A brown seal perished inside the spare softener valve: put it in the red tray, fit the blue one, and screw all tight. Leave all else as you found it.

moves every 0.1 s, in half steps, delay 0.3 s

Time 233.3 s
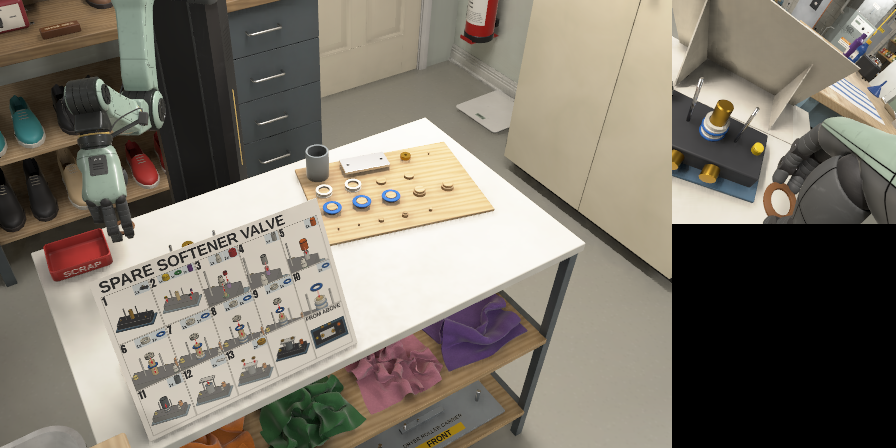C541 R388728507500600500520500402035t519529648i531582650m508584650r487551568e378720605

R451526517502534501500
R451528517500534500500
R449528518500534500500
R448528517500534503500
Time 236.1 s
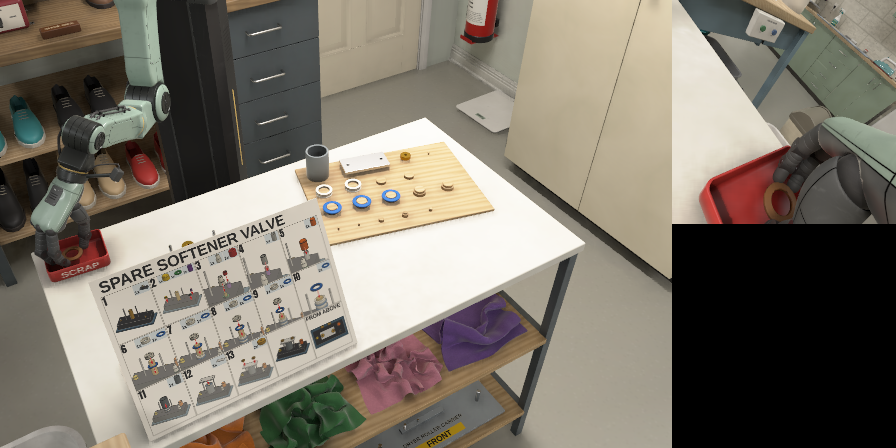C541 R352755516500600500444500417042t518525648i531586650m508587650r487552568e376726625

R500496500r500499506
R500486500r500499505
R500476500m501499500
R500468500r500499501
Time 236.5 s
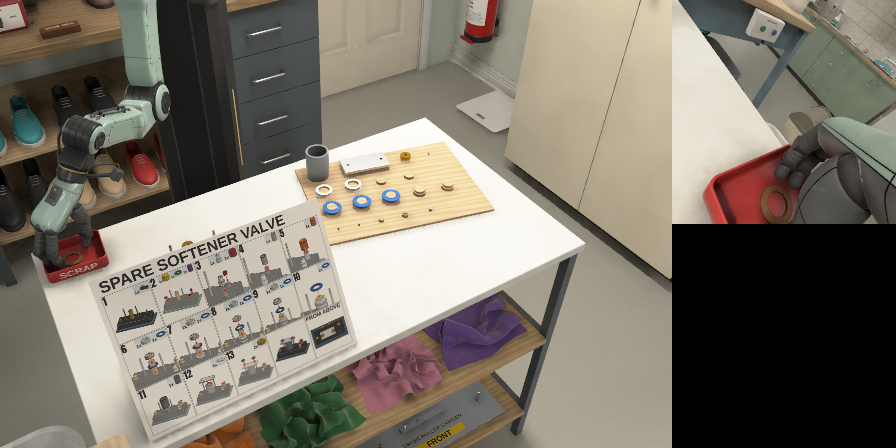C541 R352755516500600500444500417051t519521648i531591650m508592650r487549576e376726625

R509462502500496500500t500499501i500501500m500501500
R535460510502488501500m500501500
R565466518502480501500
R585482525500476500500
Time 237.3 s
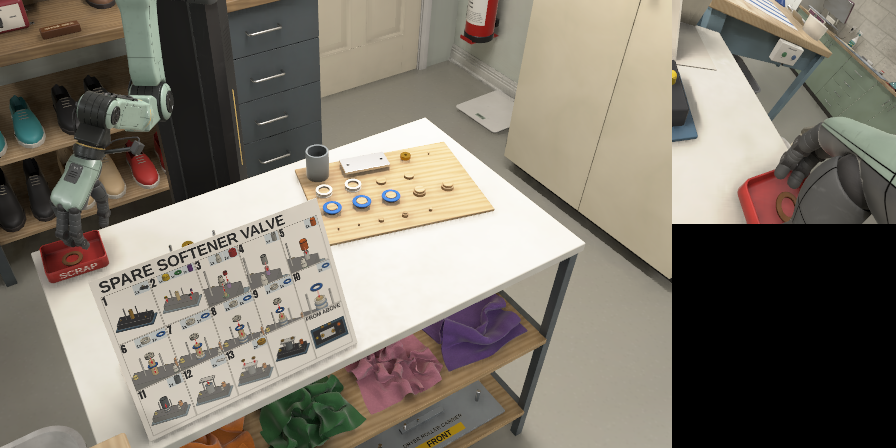C541 R368743521499600499459499409053t519520649i531592650m508592650r487548579e378726626

R600504529501472498500
R601502527500472497500
R601504527500472497500
R600504529501474498500
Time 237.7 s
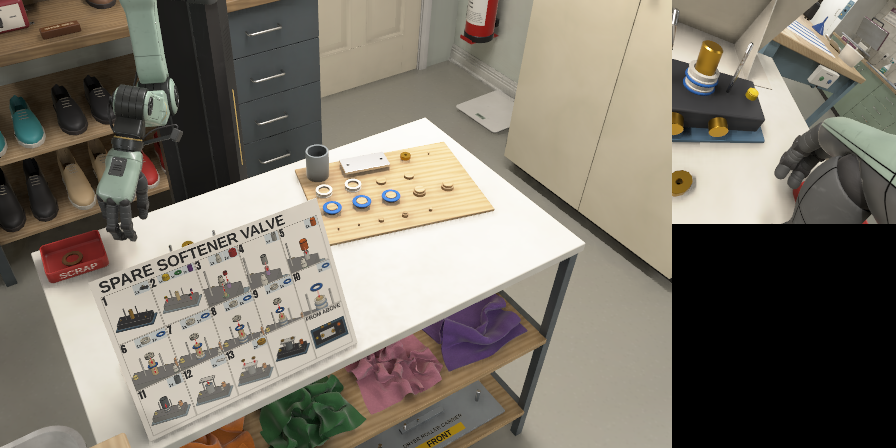C541 R390744527499600500478500402053t519520649i531592650m508592650r487548579e381727632

R600504529501474498500
R601504527501472498500
R601504527501472498500
R601502527502472497500
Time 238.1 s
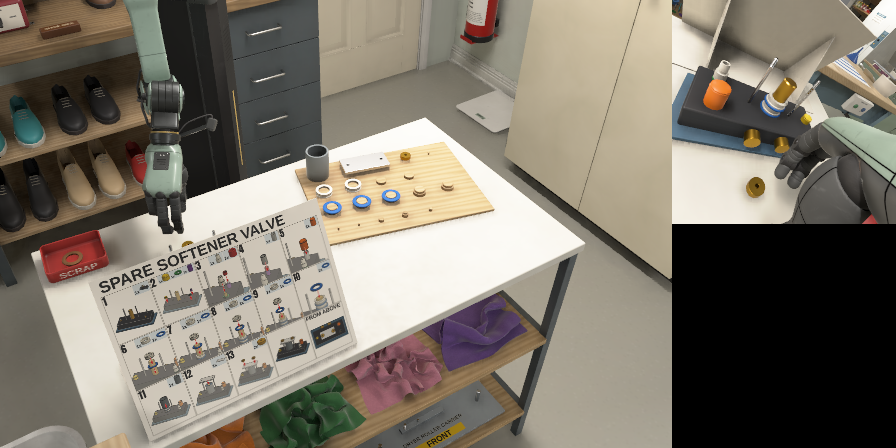C541 R412744533499600499499499400053t519520649i531592650m508592650r487548579e382727635

R600502529501472496500
R600504529500474497500
R601504527501474498500
R601502527501472498500
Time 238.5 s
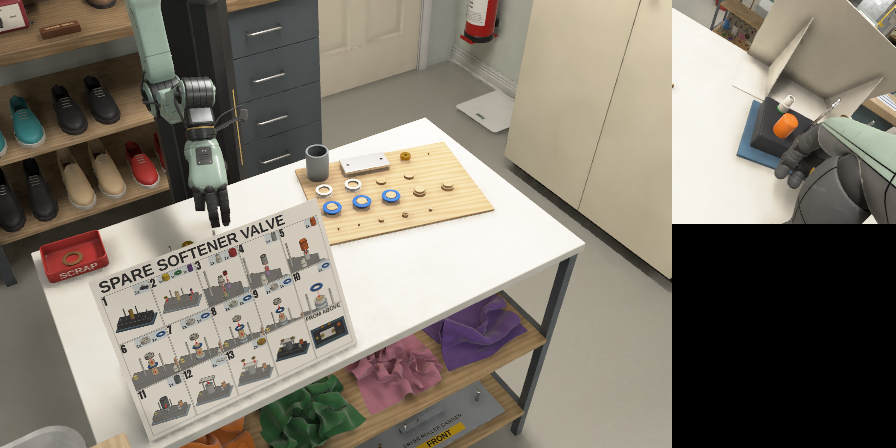C541 R435745540499600500520500402053t519520649i531592650m508592650r487548579e385727634

R601502527501472498500
R603502528500474497500
R603502528500474497500
R601502527501472498500
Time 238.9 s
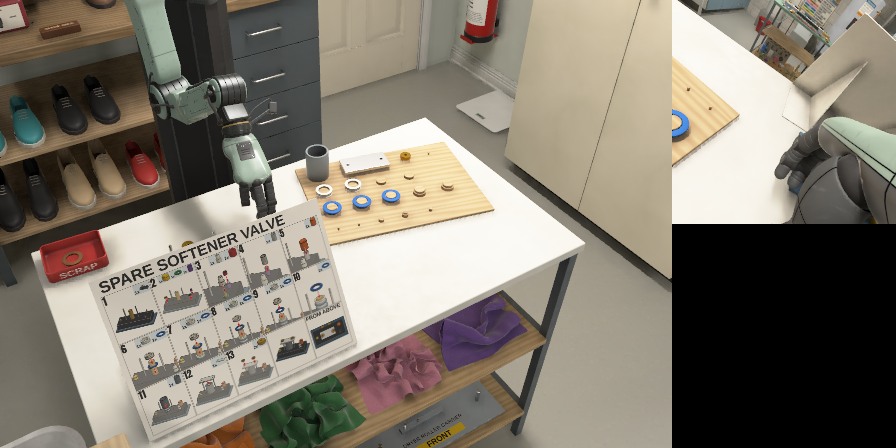C541 R457746546499600500540500408053t519520649i531592650m508592650r487548579e390726631

R601502527501472498500
R601504527500474497500
R601504527500474497500
R600502529501472498500
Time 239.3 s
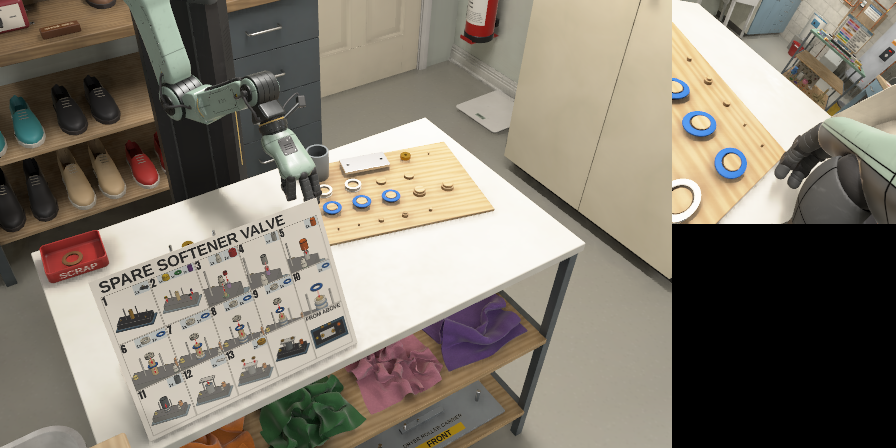C541 R480746552499600500558501418053t519520649i531592650m508592650r487548579e399724627

R600500529501472498500
R601502527500474497500
R600502526500474497500
R595502525500474497500
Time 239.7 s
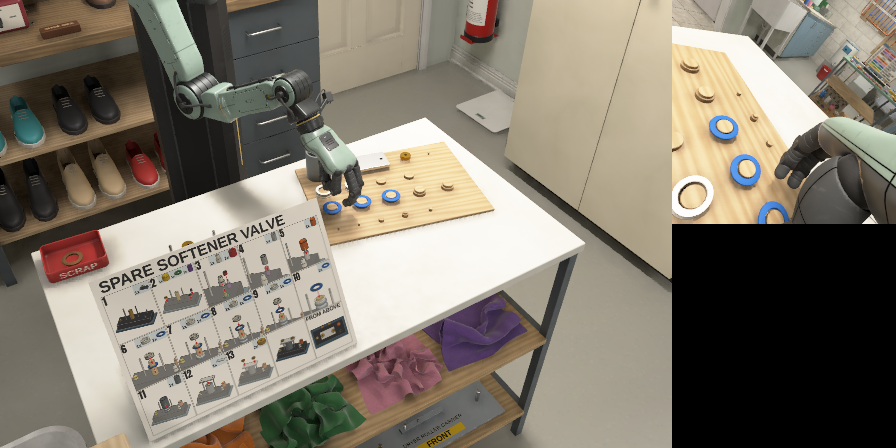C541 R502747559499600500574501432053t519520649i531592650m508592650r487548579e410721623

R585502522500478497500
R565500518501484498500
R541500510500488497500
R519500505
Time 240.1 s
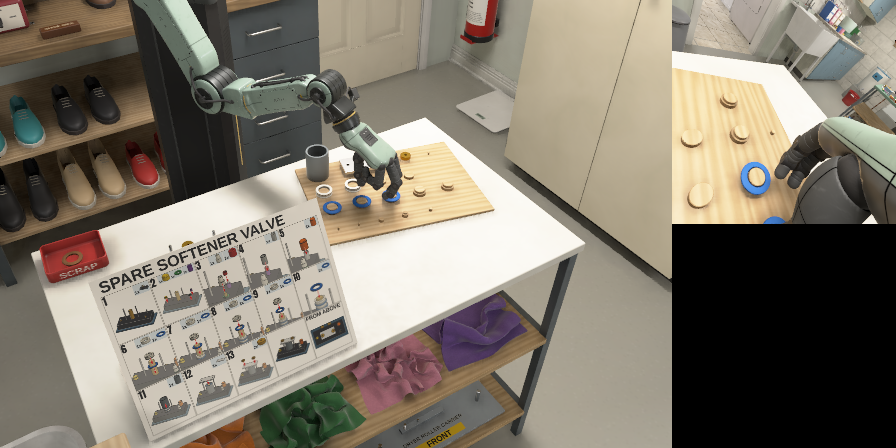C541 R523748565499600500585501448053t519520649i531592650m508592650r487548579e423714619

hold
hold
hold
R500516497
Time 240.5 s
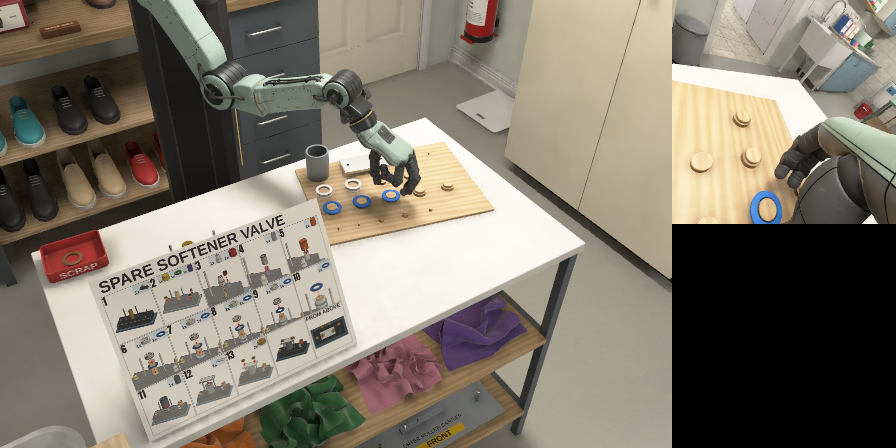C541 R531748567499600500589500454053t519520649i531592650m508592650r487548579e429710617

R500532497
R500536500
R500530500t501503500i500498500m500498500
R500518500t501507500i500495500m500494500
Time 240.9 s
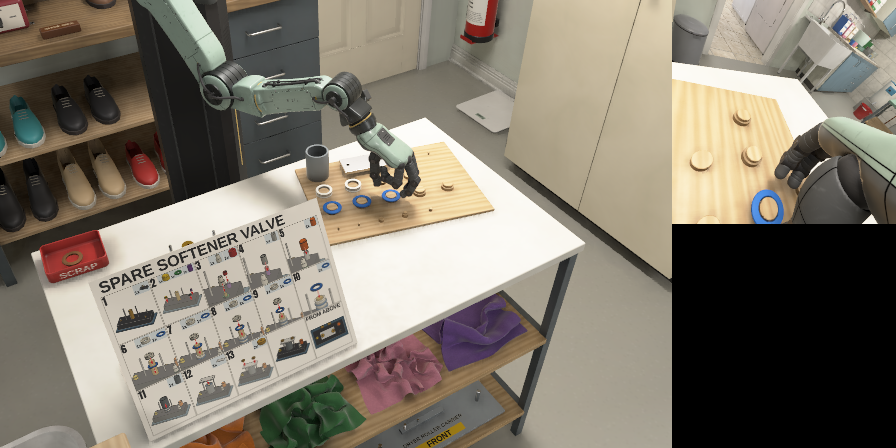C541 R531750567500600500589500454053t519520649i531592650m508592650r487548579e429711618

R500506500t500510500i500491500m500491500
Rt500511500i500490500m500490500
Rt500501499i500495500m500495500
Rt500505498i499498499m500498499
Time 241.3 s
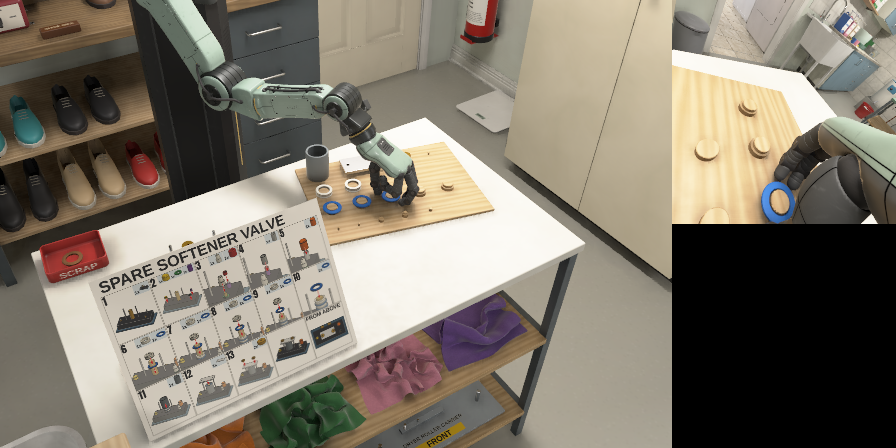C541 R531756567500600500589500454046t520524649i531589650m508589650r487548579e428711618

R500502500t501516496i499495498m500494497r500501498
Rt502526493i499491497m499491496r500500496
Rt503528493i499488497m499489496
R500492500t503526493r500500497
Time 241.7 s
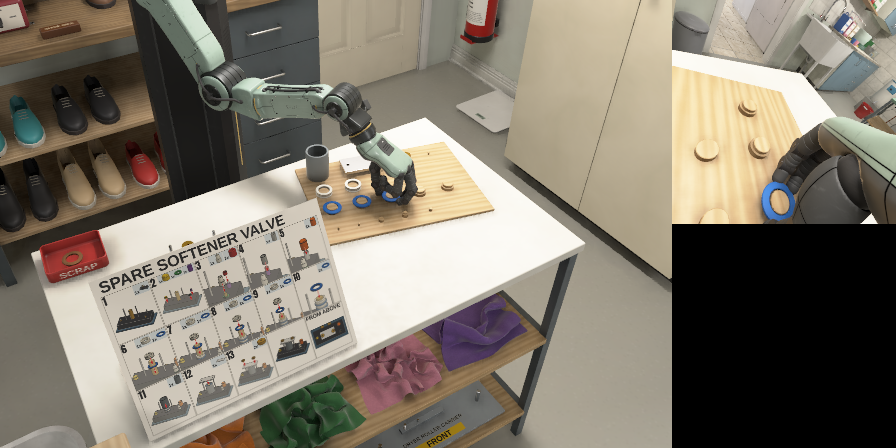C541 R531756567500600500589500454039t519526649i531584650m508584650r487548579e428711618

R500476500r500500497
R489460491t502518496i498491499m500492498r500500497
R466448475t501517497r500501497
R441448458t501518496i498490498r500501497
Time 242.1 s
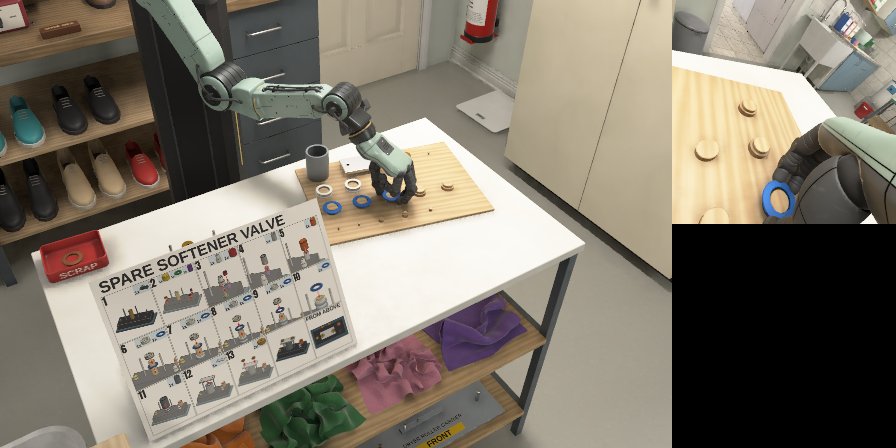C541 R531754567500600500589500454036t519529648i531584649m508583649r487549575e428711618

R424458447t501521495i499489497m500490497r500501497
R415466443t502524493i499488496m500489496r500501497
R415470440t502525493i499487497r500501497
R415470440r500501498
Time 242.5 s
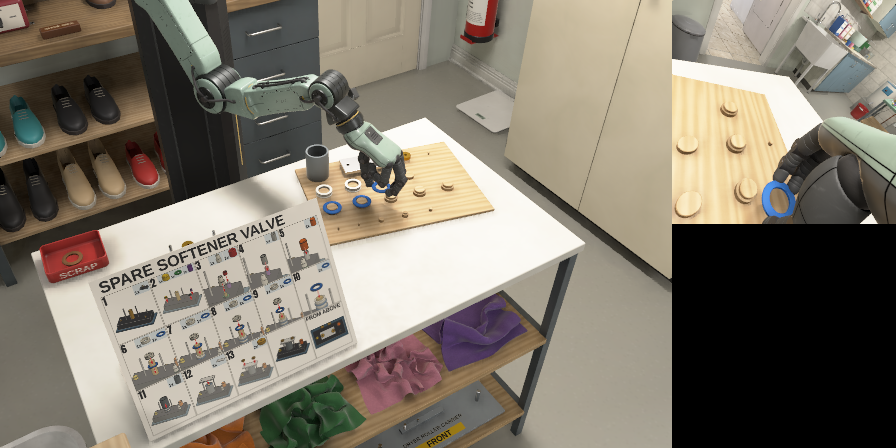C541 R522744560501600499589499454036t520529649i530584650m508584650r487549571e425712616

R414472441r500502498
R415472440
R413470438502498501500
R413470438
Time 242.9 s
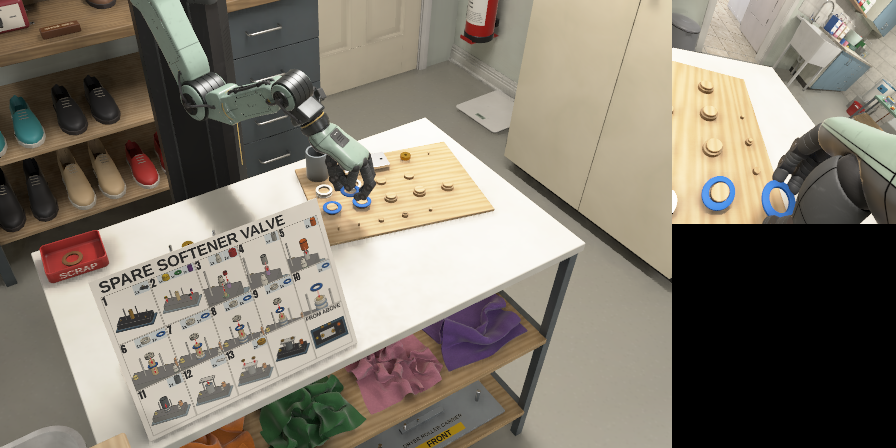C541 R503737547501600499589499454035t520529648i531584650m508583649r487551568e417714611

R415470440
R415470440
R415472440
R415472440
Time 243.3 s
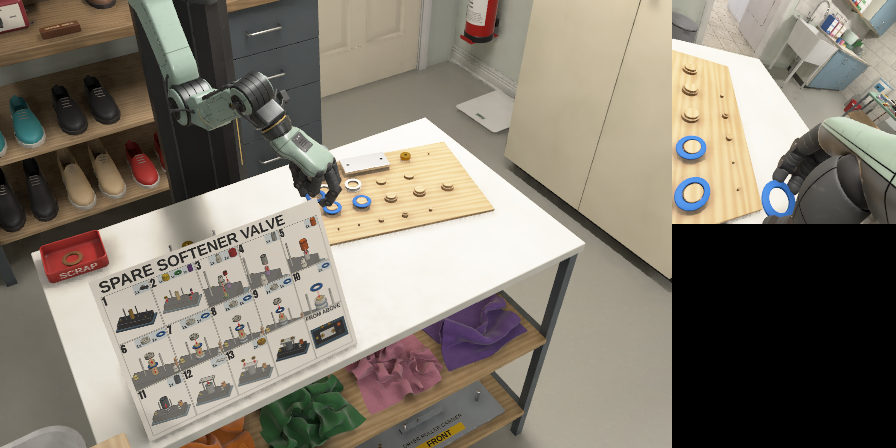C541 R484730534501600500589499455035t520529648i531584650m508583649r487552567e410714605

R417470441t501521494i498488497m500490497
R415470443t501524493i498487496m500489496
R414470441
R415478440i498487497
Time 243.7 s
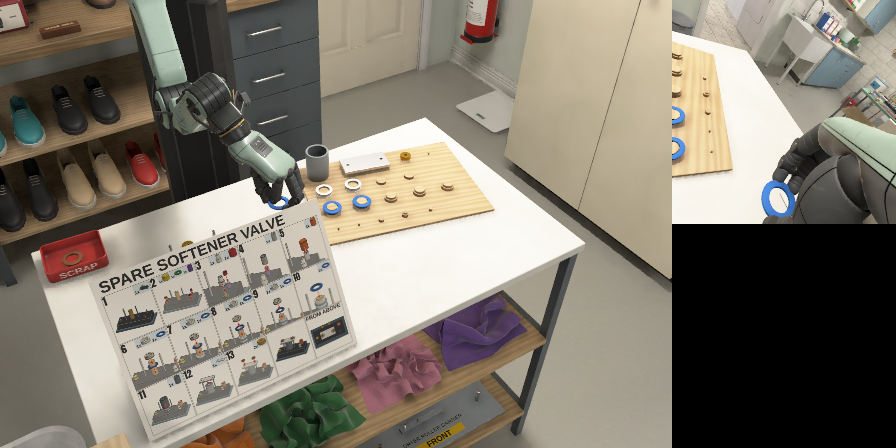C541 R465723520501600500589499455035t520529648i531584650m508583649r487552567e404712597

R415490440
R415498440
R418502442
R429502451
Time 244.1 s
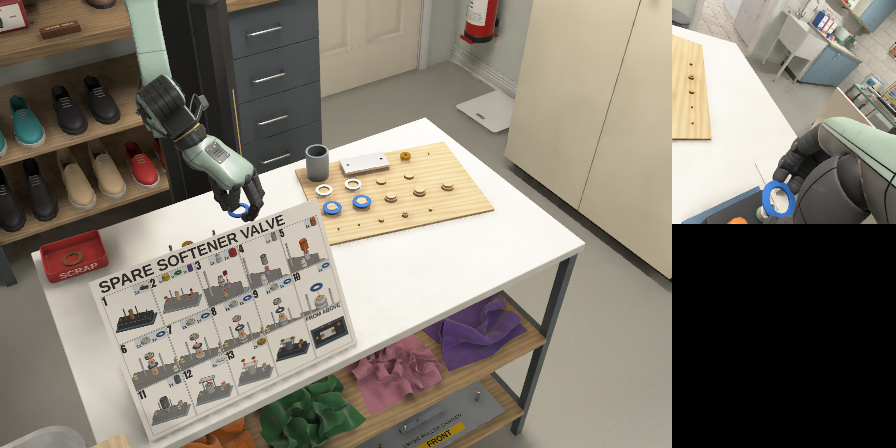C541 R446718507501600500589499455035t519529648i531584650m508583649r487552567e397708587

R449502464
R471500479499500502500
Rt502521495i499488497m500491497
Rt501516496i499491498m500493498
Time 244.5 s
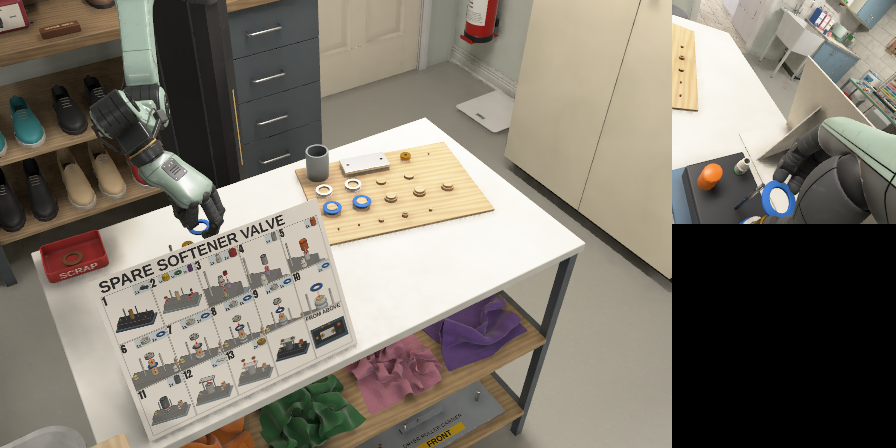C541 R429718495501600500589500455035t519529648i531584650m508583649r487552567e389703579

R500500500
hold
R500512500
R500530500
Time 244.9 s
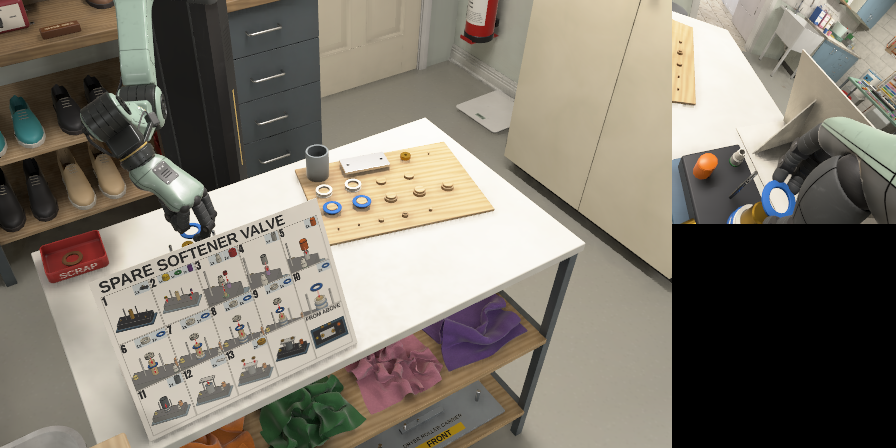C541 R427718494500600500589500455036t519529648i531584650m508583649r487552567e387702578

R499542502
R499544502
R499538502
R500526500
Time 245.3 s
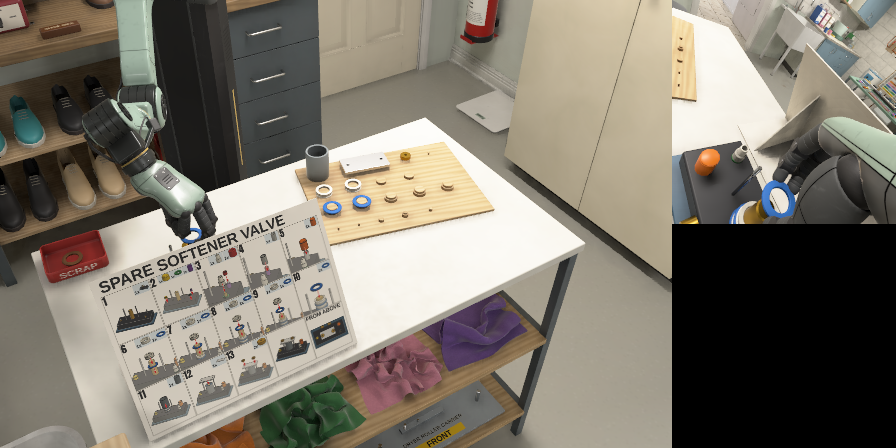C541 R427723494500600500589500455036t519529648i531584650m508583649r487552567e387703579

R500516500
hold
hold
hold
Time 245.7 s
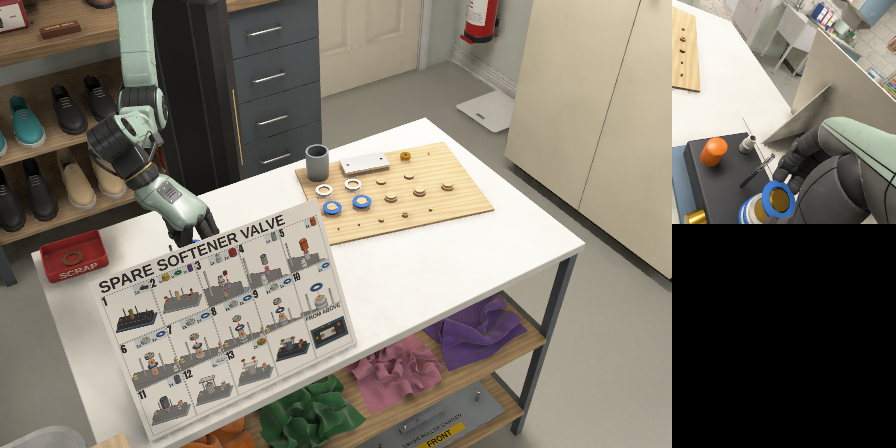C541 R426730494500600500589500455036t519529648i531584650m508583649r487552567e387705582

R500516500
R500532500
R500536500
R500530500t501513497i499493498m500495498
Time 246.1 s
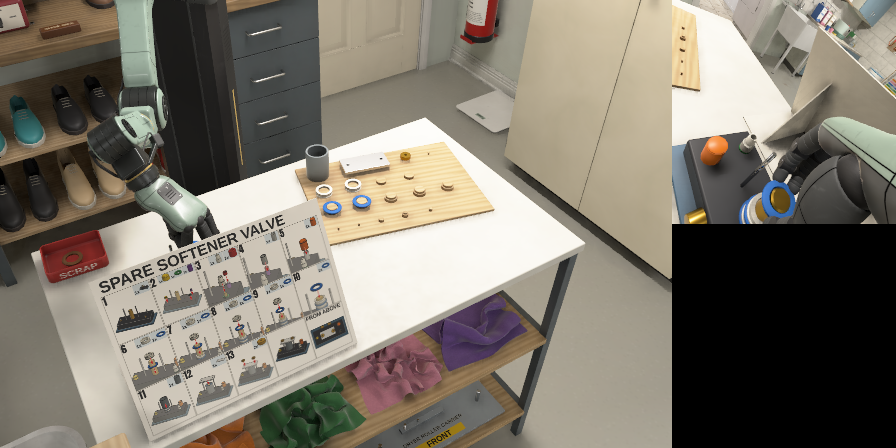C541 R426731494500600500589500455036t519529648i531584650m508583649r487552567e387706582

R499520502t500504499i500498499m500498499
Rt500499500i500501500m500501500
hold
R500500500i500501500m500501500
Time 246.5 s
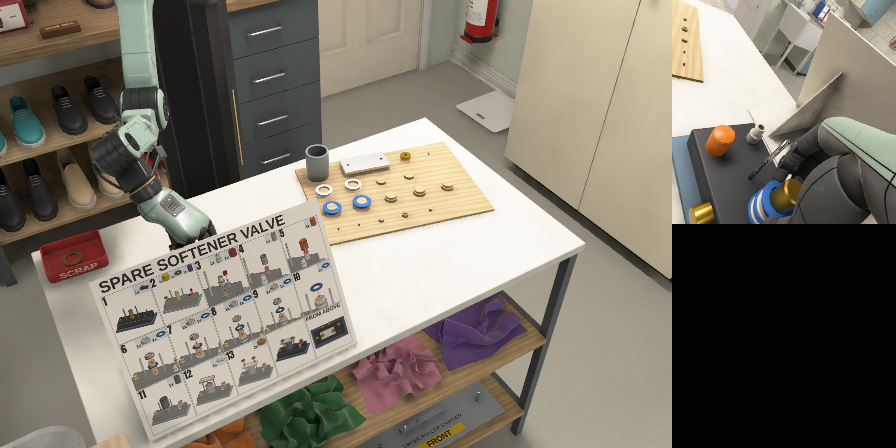C541 R426738494500600500589500455036t519528648i531584650m508583649r487552567e387707584

Rt500499500i500501500m500501500
Rt500497500i500503500m500503500
Rt500493500i500507500m500507500r500498504
Rr500498506
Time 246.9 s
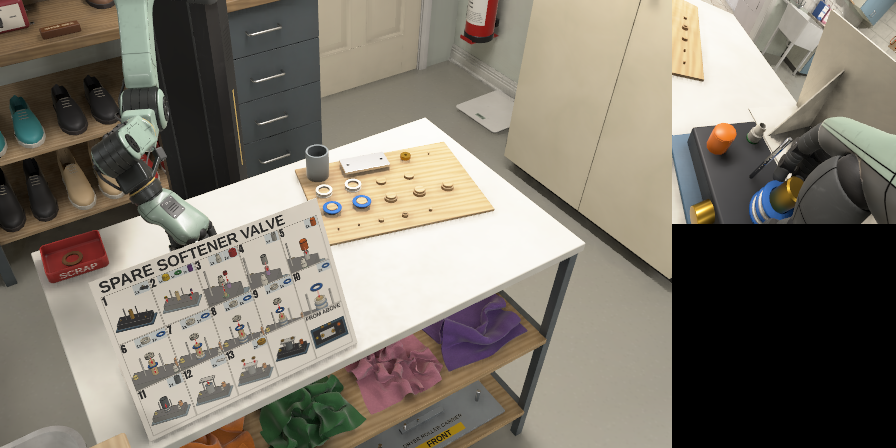C541 R426739494500600500589500455040t519527648i531586650m508585650r487552567e387707584

R500488500i500503500r500499506
R500470500r500499507
R500452500r500499506
R500440500r500498505
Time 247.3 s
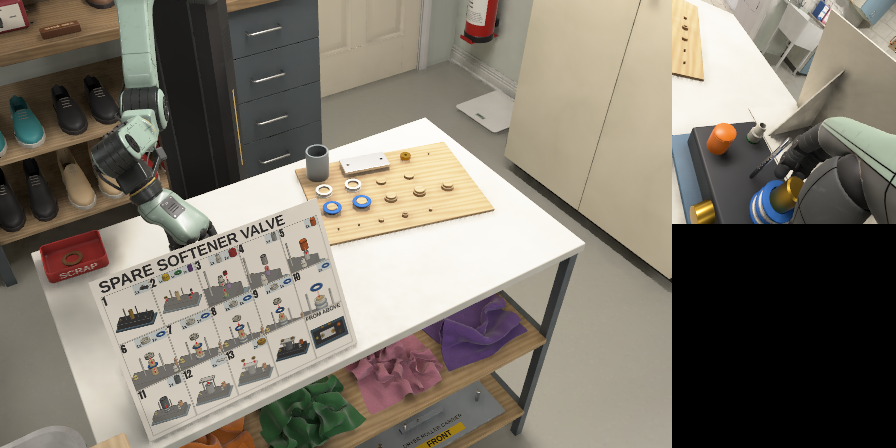C541 R426739494500600500589500455052t519521648i531592650m508592650r487550571e387707584

R500432500r500499503
R500432500t500501500
R514444514r500500501
R538458538t501508500i499497500m500497500r500500499
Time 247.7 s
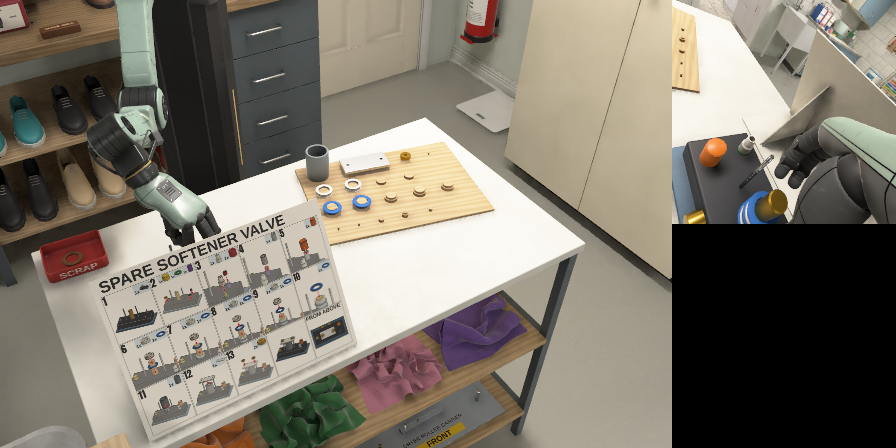C541 R426727494500600499589500455053t519520648i531592650m508592650r487549578e387705582

R559478560t500502500i500499500m501499500r500500501
R571498572t501505500i499498500m500498500r500499500
R572514576t500498500m500499500r500500501
R574522577
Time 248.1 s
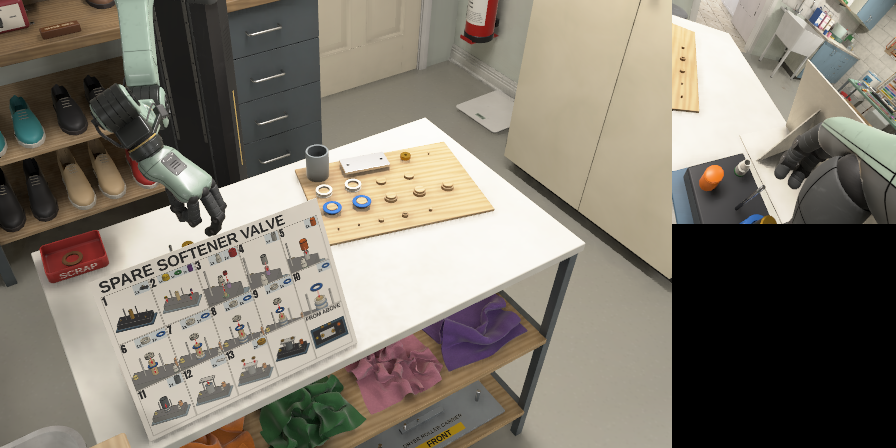C541 R432716500500600499589500455048t520523649i531590650m508591650r487548579e389704580

R572526576
R571530575i501500500
R571532575
R572534573501500498500
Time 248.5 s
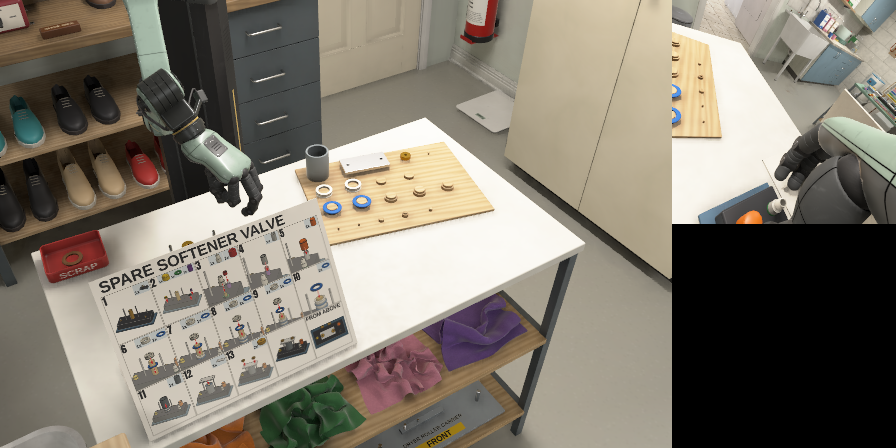C541 R448719516500600499589500455048t520523649i530589650m508590650r487548580e396711591

R572534573
R571534575
R571534575
R571534575500500500500
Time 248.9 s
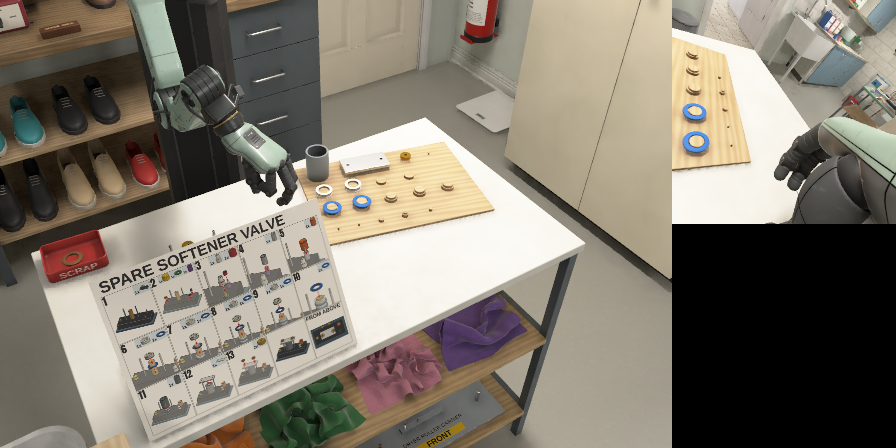C541 R465726533500600500589500455048t519522649i531589650m508590650r487548580e401716603

R569534573
R571536575
R572534573
R569534573501502498500
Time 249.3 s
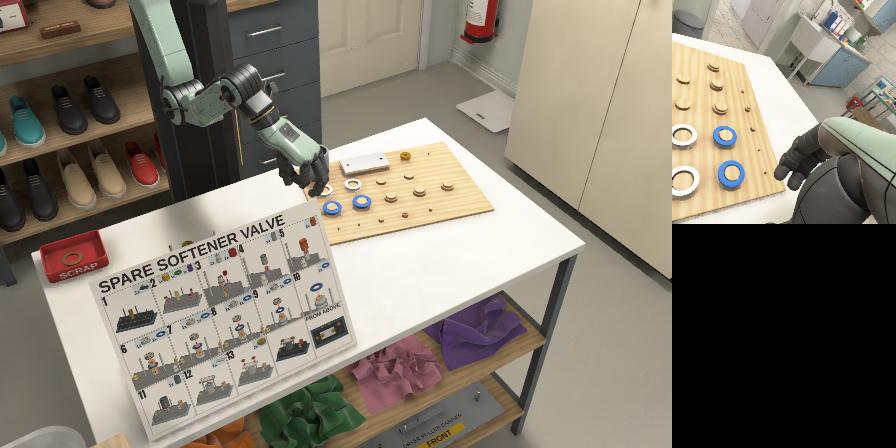C541 R481734550499600500589501455048t519522649i531589650m508590650r487548580e404720614

R568534572
R567532569
R556526558
R539518541
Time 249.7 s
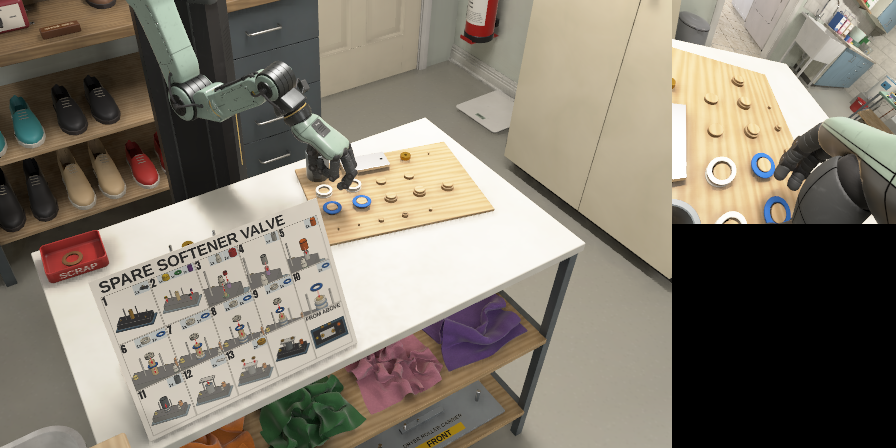C541 R497742566499600500589501454048t520522649i531589650m508590650r487548580e406722623

R522510523
hold
hold
hold
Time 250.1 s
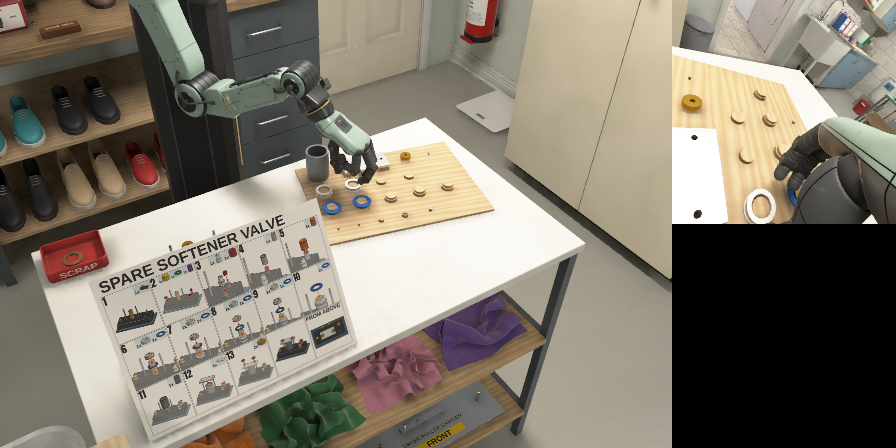C541 R508747578499600500589501454048t520522649i531589650m508590650r487548580e410722627

R500502500
R499516502
R500530503
R500534503
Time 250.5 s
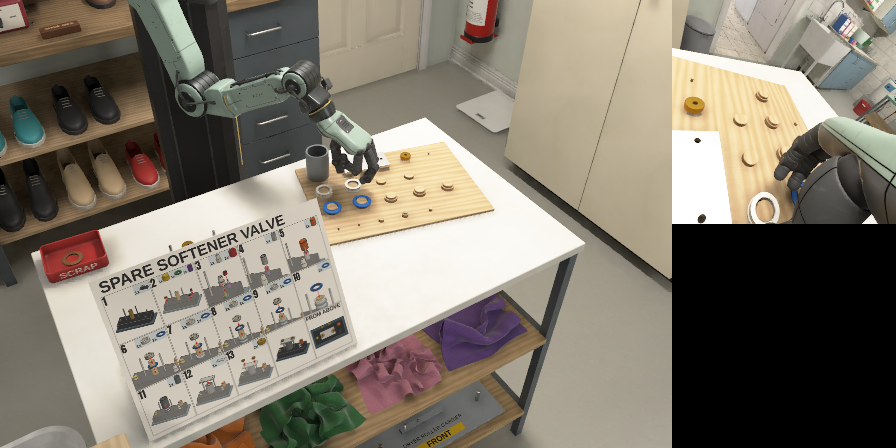C541 R508748578500600500589500454048t520522649i531589650m508590650r487548580e410722628

R499530502t500502500i500499500m500499500
R500520500t500505500i500495500m500495500
R500508500t500508500i500492500m500492500
Rt500510500i500490500m500490500
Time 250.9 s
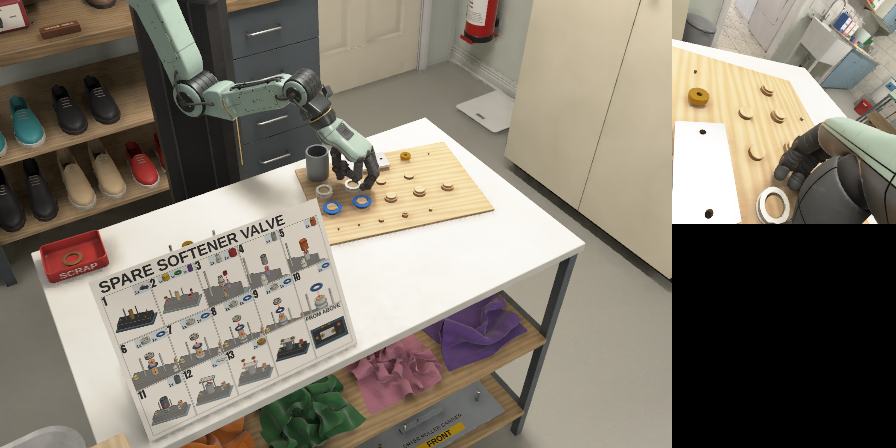C541 R508754578500600501589501454048t520522649i531589650m508590650r487548580e408722628

Rt500502500i499500500m500499500
Rt501508498i499497499m500498499r500500498
Rt501517495i499494498m500494497r500500496
R500496500t502521494i499490497m500490496
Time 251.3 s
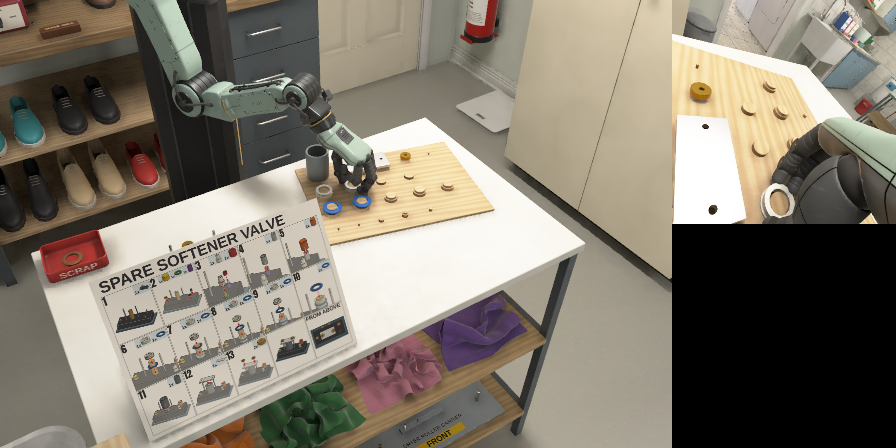C541 R508756578500600500589500454034t520529649i531582650m508582650r487548580e408723629

R500482500i499490498r500500496
R498464496t502519495i499488497m500489497r500500497
R481450479500502500500r500500497
R460444458500506500500r500501497
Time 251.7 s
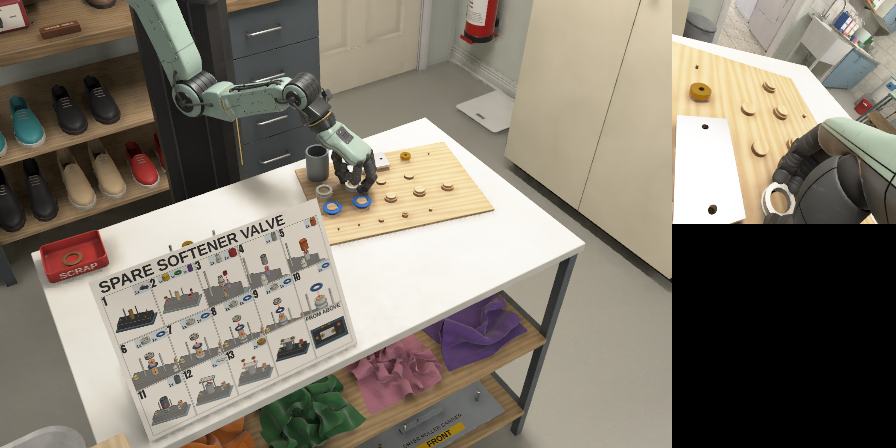C541 R508755578500600500589500454031t520532648i531582649m508582649r487548576e408723629

R441450440500508500500r500501497
R431458429500510500500
R429466425502510501500r500501497
R429468425500508503500
